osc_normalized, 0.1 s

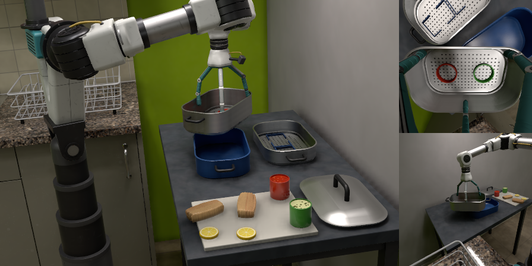R 536 -4 985, 0 0 -100, -100 -1 0, 175, tips 0 -108 190, 92 53 191, -79 46 196. Base. Camera -255 -1407 1527, 41 83 -37, 88 -47 -7

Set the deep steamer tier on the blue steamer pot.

[-0.037, -0.081, 0.003, 0.004, -0.005, 0.113, -1.00, 0.000, 0.000, 0.000, 0.000, 0.000, 0.000, 0.000, 0.000, 0.000, 0.000, 0.000, 0.000]
